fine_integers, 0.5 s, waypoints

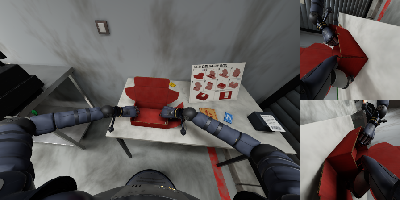R 530 -79 28, 53 2 -85, 4 100 5, 0, tips 13 34 108, 20 48 107, 6 46 60, -10 43 56, -22 42 51. L 529 151 27, 60 -4 -80, 2 100 -4, 4, tips 16 -42 122, 21 -60 123, 4 -61 123, -12 -62 121, -27 -64 110. Base. Camera 126 6 647, 66 4 -75, 6 -100 0
52985,-7860,2814,741,25852,449,0,1306,3399,10834,1968,4805,10696,614,4586,6016,-983,4264,5573,-2197,4182,5112,52941,15056,2715,74,25032,-522,399,1607,-4165,12211,2101,-5991,12324,393,-6136,12327,-1223,-6201,12121,-2724,-6436,10952,0,0,0

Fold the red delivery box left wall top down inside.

53044,-7953,2054,728,25929,478,0,1675,4493,10272,2020,4503,10543,614,4484,6259,-994,4264,5551,-2163,4188,5127,53339,14700,1954,844,24374,47,0,1687,-5602,11620,2069,-5658,12236,393,-5878,12225,-1237,-5960,12071,-2722,-6430,10953,1,1,-2
